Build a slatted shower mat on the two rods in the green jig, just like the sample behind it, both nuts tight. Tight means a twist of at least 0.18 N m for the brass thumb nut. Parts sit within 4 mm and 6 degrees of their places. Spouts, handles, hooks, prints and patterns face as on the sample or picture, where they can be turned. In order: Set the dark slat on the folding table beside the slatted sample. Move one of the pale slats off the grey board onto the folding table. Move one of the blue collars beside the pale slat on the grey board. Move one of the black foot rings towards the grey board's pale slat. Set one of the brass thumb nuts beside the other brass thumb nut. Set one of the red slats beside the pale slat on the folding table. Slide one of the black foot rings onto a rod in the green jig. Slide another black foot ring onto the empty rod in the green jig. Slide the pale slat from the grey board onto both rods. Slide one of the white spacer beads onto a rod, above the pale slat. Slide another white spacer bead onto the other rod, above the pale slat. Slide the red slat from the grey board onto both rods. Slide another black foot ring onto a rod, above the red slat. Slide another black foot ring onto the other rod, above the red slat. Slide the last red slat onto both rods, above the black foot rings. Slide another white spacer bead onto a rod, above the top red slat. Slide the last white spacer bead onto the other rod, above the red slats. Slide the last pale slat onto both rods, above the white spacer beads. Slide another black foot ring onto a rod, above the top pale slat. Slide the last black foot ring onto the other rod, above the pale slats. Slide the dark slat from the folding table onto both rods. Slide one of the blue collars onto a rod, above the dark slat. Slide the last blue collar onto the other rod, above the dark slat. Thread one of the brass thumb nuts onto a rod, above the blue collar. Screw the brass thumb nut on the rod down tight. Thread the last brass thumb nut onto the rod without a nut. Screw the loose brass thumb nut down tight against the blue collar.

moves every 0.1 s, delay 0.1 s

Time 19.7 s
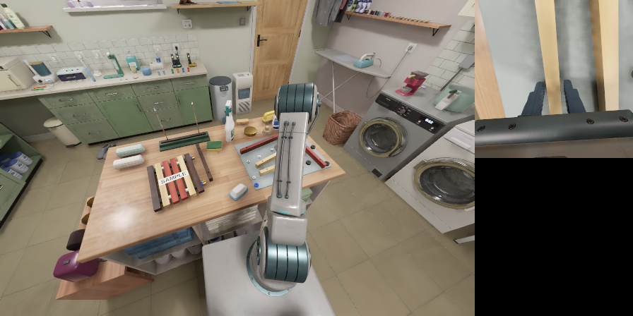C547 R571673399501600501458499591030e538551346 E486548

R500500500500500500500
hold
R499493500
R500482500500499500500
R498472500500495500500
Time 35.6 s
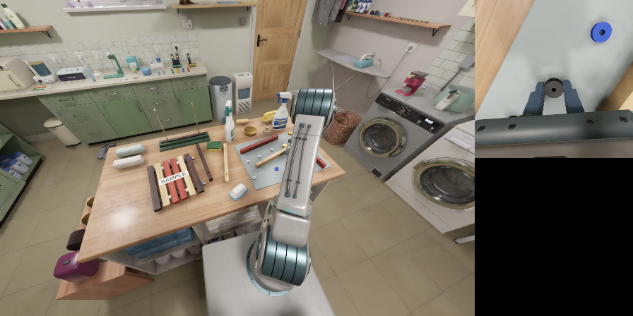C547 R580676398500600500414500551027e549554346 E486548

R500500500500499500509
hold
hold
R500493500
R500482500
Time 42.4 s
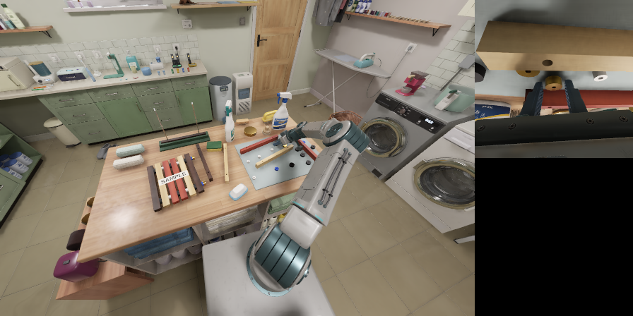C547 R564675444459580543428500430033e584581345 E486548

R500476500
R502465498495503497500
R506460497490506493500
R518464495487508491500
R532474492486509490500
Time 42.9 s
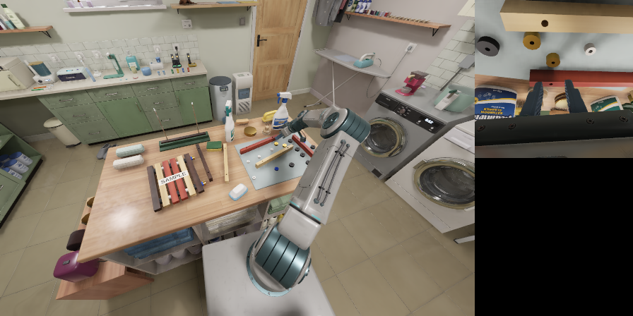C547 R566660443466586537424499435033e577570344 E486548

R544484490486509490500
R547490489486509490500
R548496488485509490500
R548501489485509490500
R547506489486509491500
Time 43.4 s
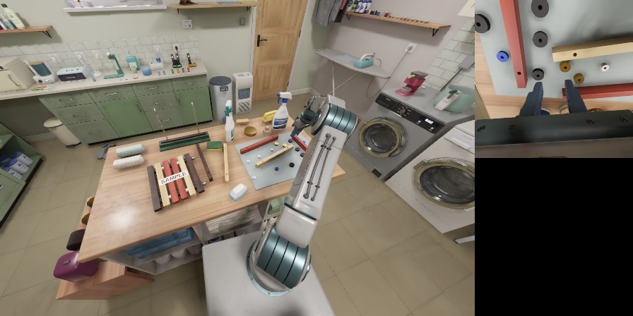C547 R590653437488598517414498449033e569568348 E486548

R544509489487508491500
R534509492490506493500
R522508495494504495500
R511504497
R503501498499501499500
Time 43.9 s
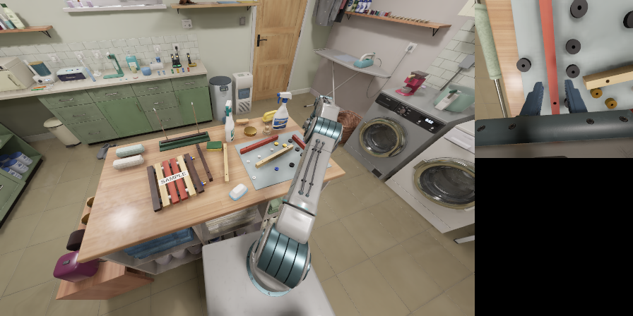C547 R607657433501600500409501460033e570582354 E486548

hold
hold
R500508501
R500516501
R500523501
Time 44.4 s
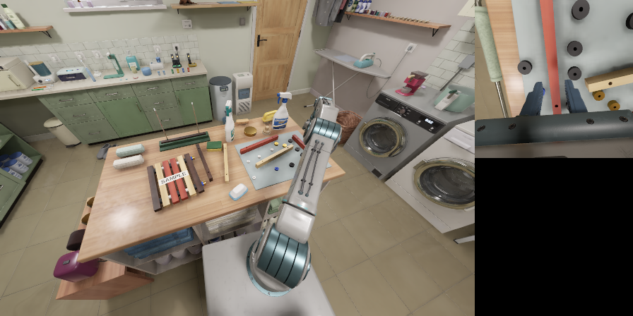C547 R608658433501600500408501460033e570584355 E486548

R500524500
R500523499
R500520500
R500517500
R500513500
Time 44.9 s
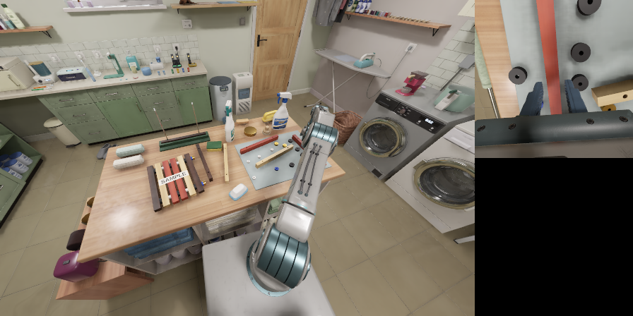C547 R608671433501600499408501460033e571589356 E486548

R500507500
hold
hold
hold
R500500500500500500476
hold
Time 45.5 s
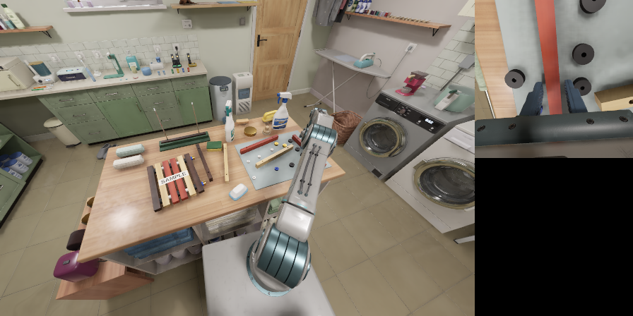C547 R608673433501600500408501460033e571591357 E486548

hold
hold
R500494500
R500483500
R495471499
R487463498500501500500
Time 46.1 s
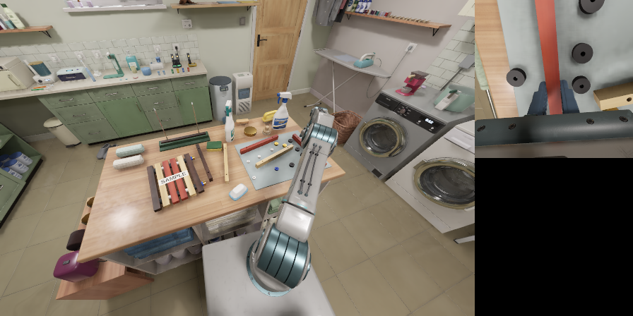C547 R608671433501600499408501460019e571590356 E486548

R473468496500502500500
R459482493500502500500
R449494491500502500500
R447499491
R447500491499501500500
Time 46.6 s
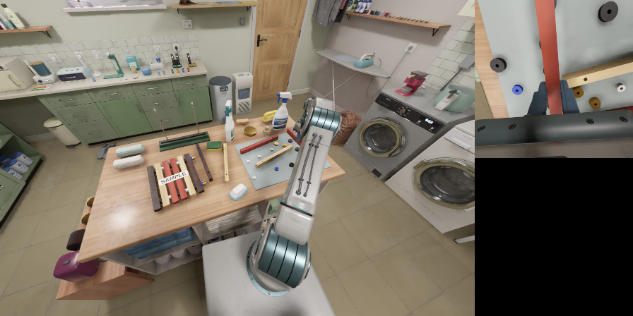C547 R591659430501600500407501463019e562571353 E486548

R447501491499502500500
R447501491
R447500491500502500500
R448500492
R447500492500502501500
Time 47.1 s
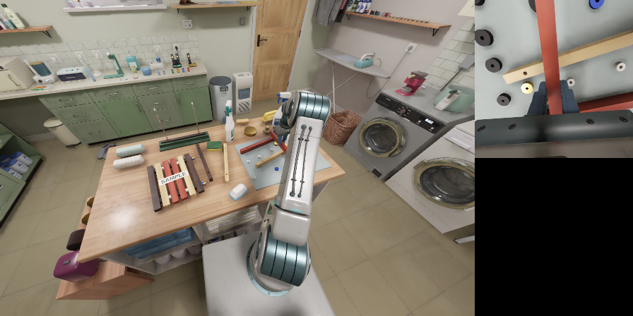C547 R563659426501600500406501466019e548559350 E486548

R447500491
R447500491499502500500
R447500491
R447501491500502500500
R448500491
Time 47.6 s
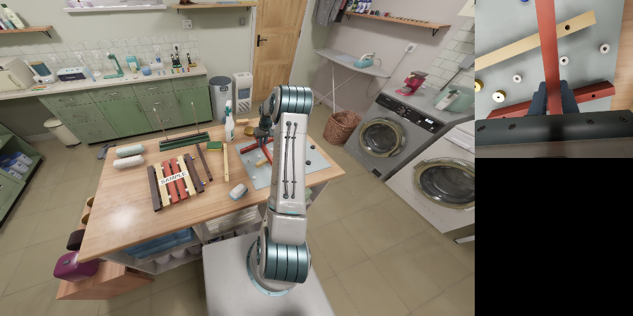C547 R538659422501600500405501469019e534553348 E486548

R448500491500501500500
R447501491499502500500
R447503492
R454509493500501500500
R466520494500502501500
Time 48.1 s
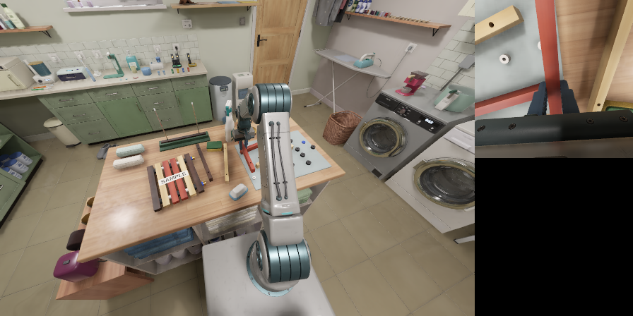C547 R507660417501600500404501472019e519551346 E486548

R480526496500502501500
R492525499
R498521500
R501517500
R501511500
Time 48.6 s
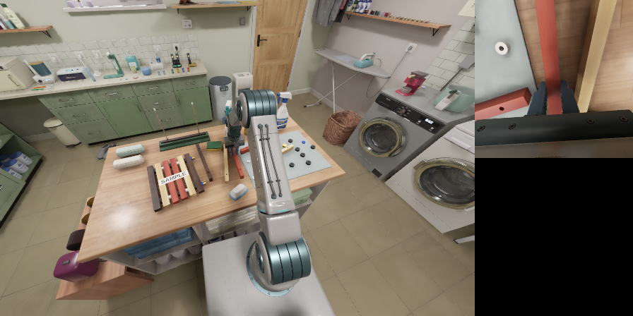C547 R496672415500600500403500474019e513557350 E486548

hold
hold
hold
R500500500500500499517
hold
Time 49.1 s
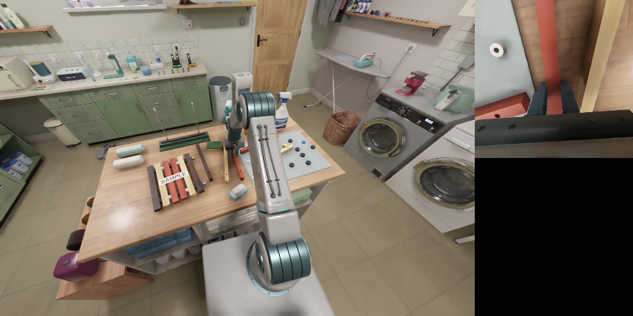C547 R496675415500600500403500474019e513559351 E486548

R500500500500500500500
hold
R501498500
R500489499
R500477499
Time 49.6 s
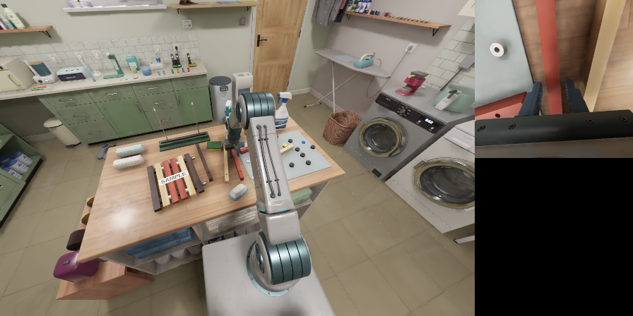C547 R496675415501600500403501474036e513559351 E486548

R503464494501501500500
R507456489502502500500
R512453482503503501500
R515454477504504501500
R516455474505504501500
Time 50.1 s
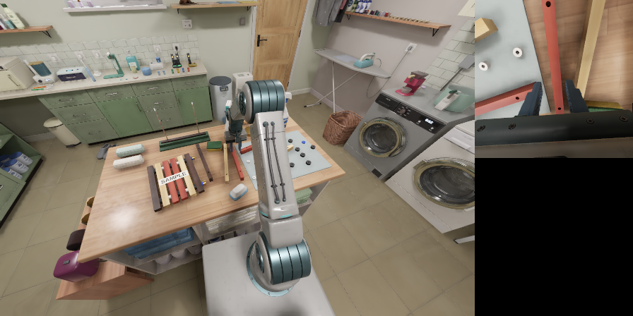C547 R499656411500600503403501476036e516546340 E486548

R516456472505504500500
R517457472504504500500
R518457472504504501500
R518458472504504501500
R518458471503503500500
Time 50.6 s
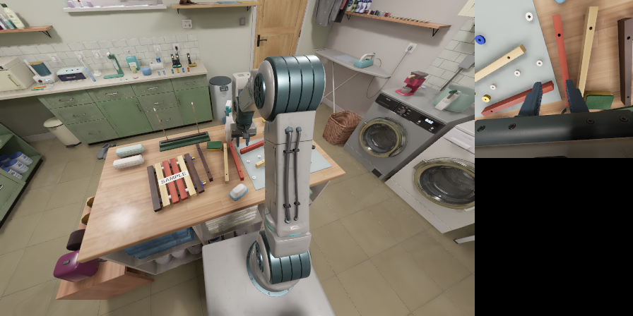C547 R508633396499599512401501484036e522528316 E486548

R518458470503503500500
R518458471504504501500
R518458471504504501500
R518459471504504500500
R517461473504503500500
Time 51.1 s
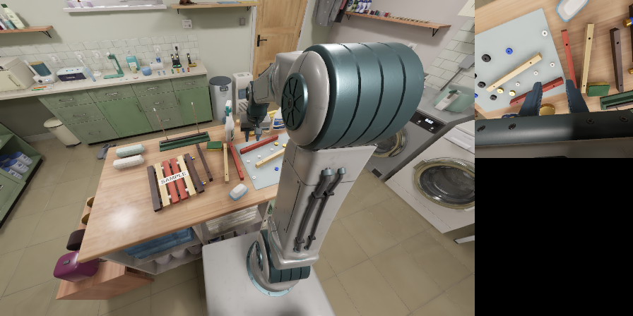C547 R518610380499598520400501491036e527519288 E486548

R516465475503503501500
R512473481502503501500
R508482488501502500500
R504492495
R501498499
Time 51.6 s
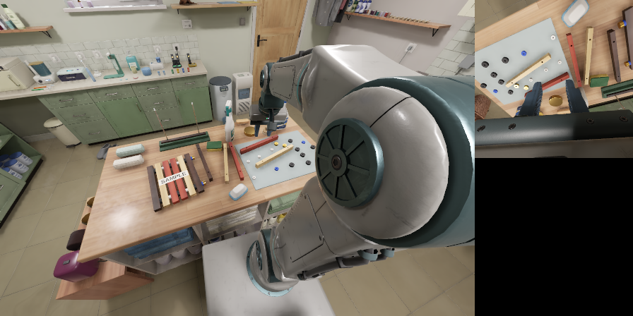C547 R525594369499597526400500496036e529518268 E486548

R500500500500500500500
hold
B500500499
B498500495
B495500486
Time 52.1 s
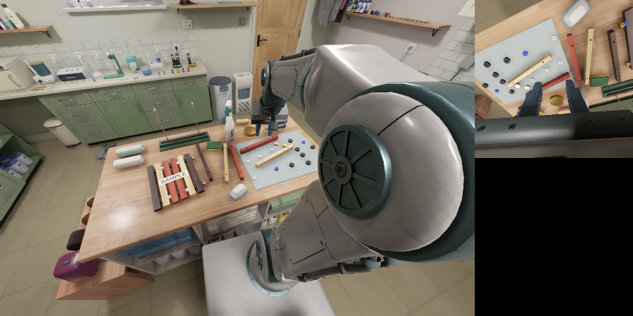C547 R525593368499597526400500496036e529518268 E486548

B491500475
B488500465
R501500500 B485501457
R501500500 B482501449
B478501442
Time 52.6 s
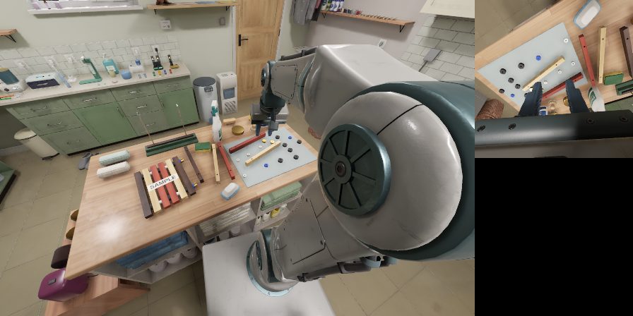C547 R525594368499597526400500496036e529518268 E486548

B476501436
B474502429
R501500500 B473502423
B471502420
B470502419
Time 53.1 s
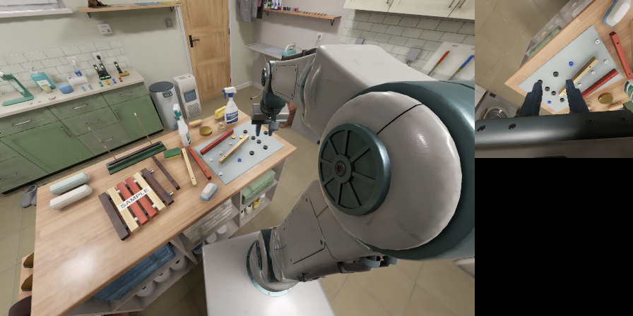C547 R526594368499597526400500496036e528518269 E486548

B470503417
B470503416
B470503419
B471502423
B473502426
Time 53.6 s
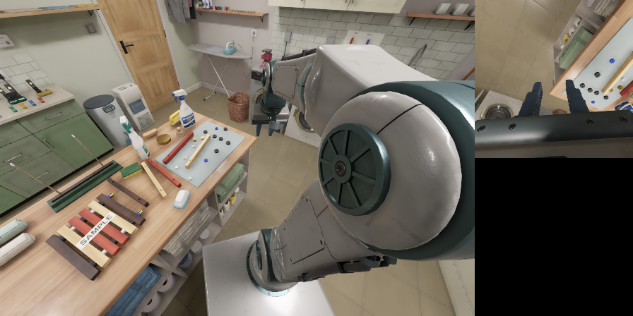C547 R526594368499597526400500496036e528518269 E486548

B475502430
B476502435
B478502443
R499500500 B481502451
B485501459
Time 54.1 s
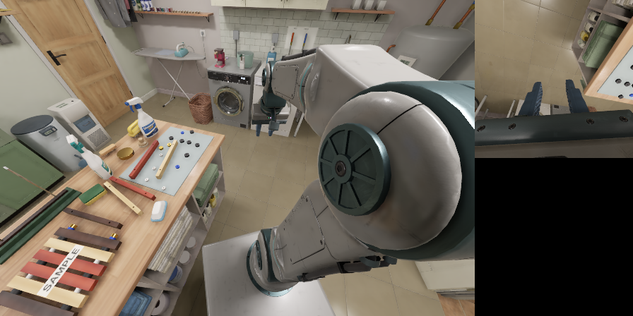C547 R526593368499597526400500496036e528518269 E486548

R499500501 B489501468
B492501476
B495501485
R499500500
B505501496
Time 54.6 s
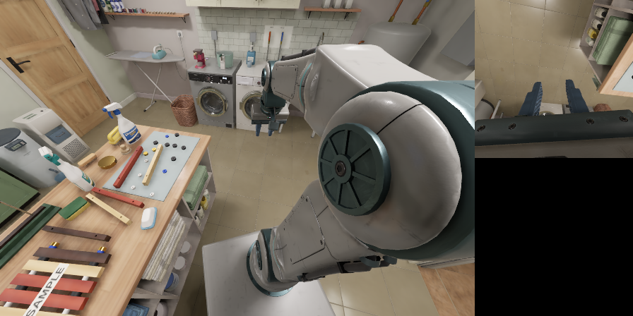C547 R525593368499597526400500496036e529518268 E486548

B513501492
B521501486
B528500478
B535500472
B542499468
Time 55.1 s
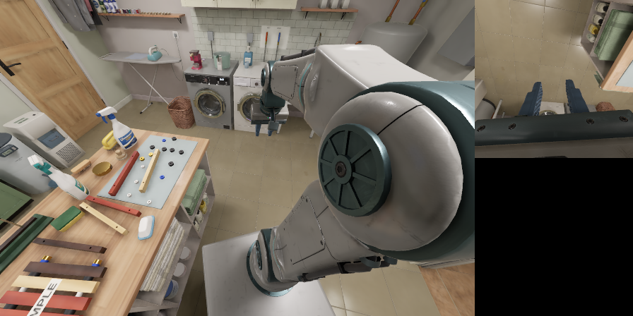C547 R525593368499597526400500496036e529518266 E486548

B549499466
B555498462
R501500501 B560497460
B564497457
B567496457
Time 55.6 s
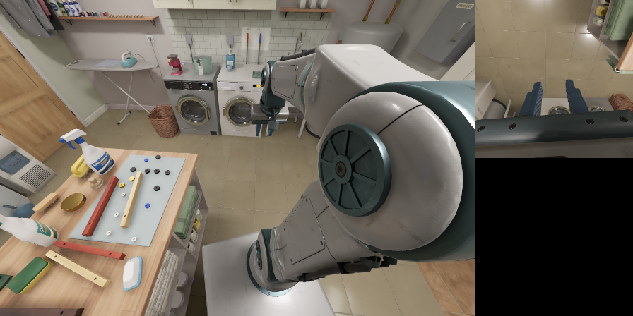C547 R525593368499597526400500496036e530518264 E486548

B570496457
B572496456
B573496458
B573496458
B572496459
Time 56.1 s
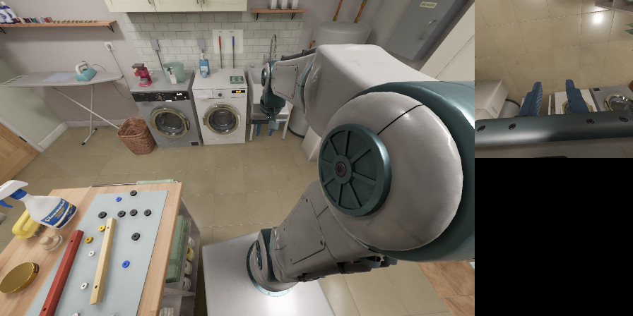C547 R525593368499597526400500496036e530518264 E486548

B571496461
B568496463
B565497466
B561497469
B556497471
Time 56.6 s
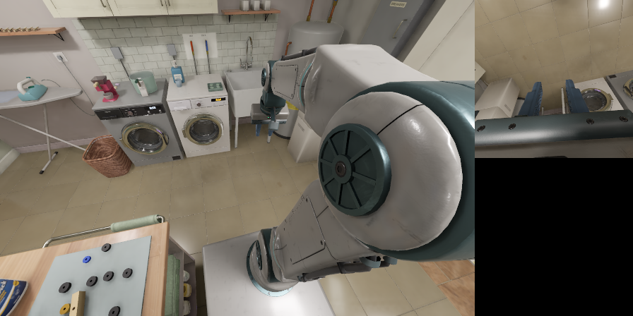C547 R525593368499597526400500496036e530518264 E486548

R500500500 B550498473
B544498477
B537498481
B530498484
R500500499 B523499490
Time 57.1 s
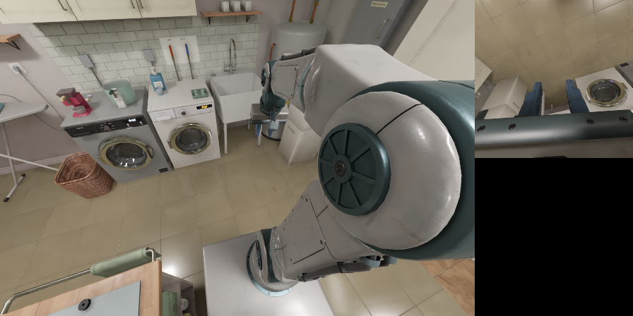C547 R525594368499597526400500496036e530518266 E486548

B516499495
hold
B503499501
B505499504
B510499507
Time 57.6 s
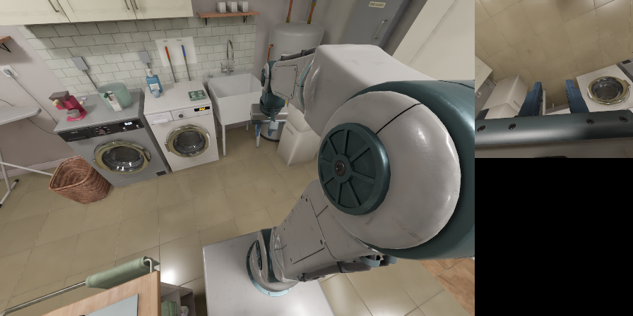C547 R525594368499597526400500496036e529518268 E486548

B516499514
B521499522
B526500530
R499500501 B531500537
B536501542
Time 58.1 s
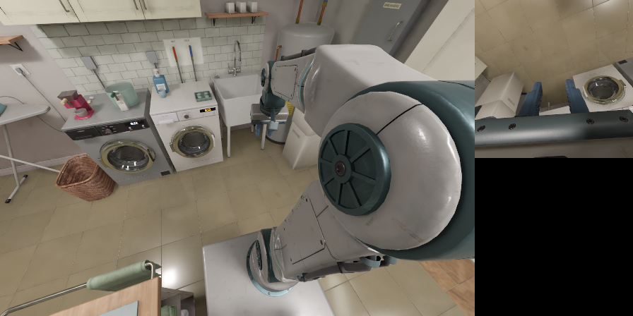C547 R525593368499597526400500496036e529518266 E486548

B540502547
B544502552
R499500500 B548503553
B552504556
B556504559
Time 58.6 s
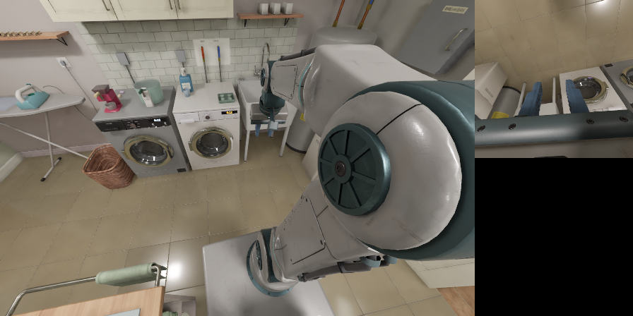C547 R525593368499597526400500496036e530518265 E486548

B559505559
B563505561
B566506563
B568506563
B570506564
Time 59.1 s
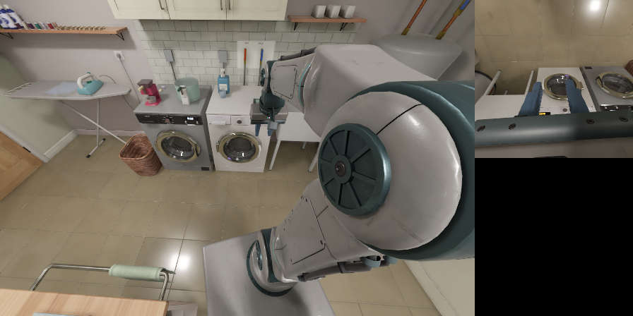C547 R525594368499597526400500496036e530518264 E486548

B572506563
B573506564
B575506565
B576506566
B576506567
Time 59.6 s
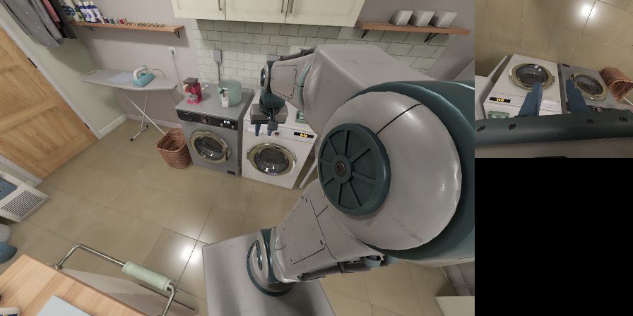C547 R525593368499597526400500496036e530518264 E486548

B576506567
B576506567
B576506566
B575506566
B573506564
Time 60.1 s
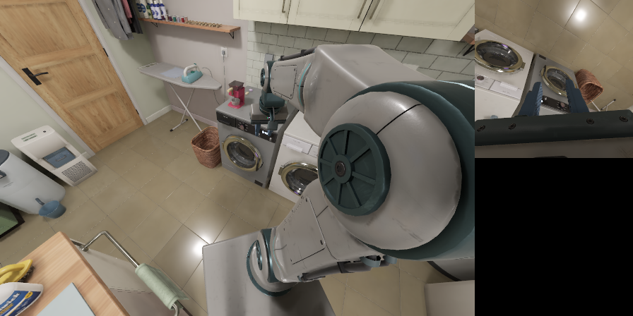C547 R525594368499597526400500496036e530518264 E486548

B571505562
B570505559
B568505557
B566504556
B563504551
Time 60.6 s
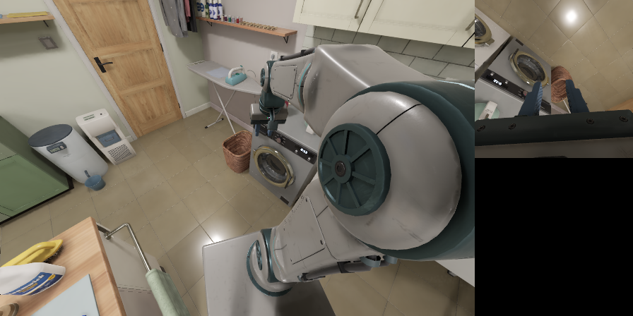C547 R525594368499597526400500496036e530518264 E486548

B560503549
B556503547
B552502543
B549502539
B545502536
